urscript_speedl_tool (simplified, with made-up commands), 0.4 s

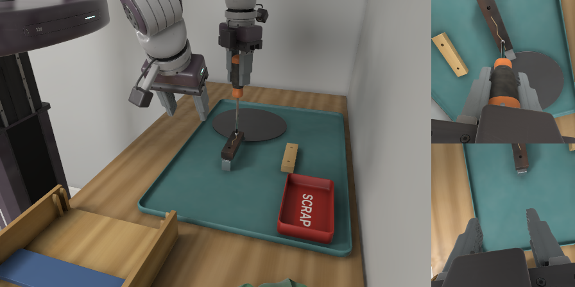R -53 250 575, 14 88 46, 95 1 -30, 55. L 56 249 763, 1 100 0, -64 0 77, 30. Base. Camera 456, 0 49 87, 100 0 0

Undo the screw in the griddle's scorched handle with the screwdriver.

right: speedl(in_tool([0.000, 0.000, 0.000, 0.00, 0.00, 0.00]), a=5)
right: rq_move(105)
left: speedl(in_tool([0.009, 0.004, 0.000, 0.00, 0.01, -2.12]), a=5)
left: rq_move(199)
set_base([0.000, 0.000, 0.000])
